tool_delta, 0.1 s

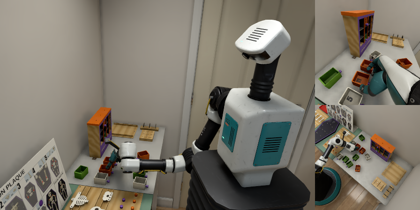R -214 759 989, -54 84 2, 4 0 100, 32, tips 15 15 124, 15 79 125, 6 44 74, -10 41 66, -22 39 59. Base. Camera 831, 2 39 92, 100 -5 0

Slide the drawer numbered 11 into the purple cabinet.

R495502502500500501499t500500500i500501500m500500500r500500500l500500500 B500500500
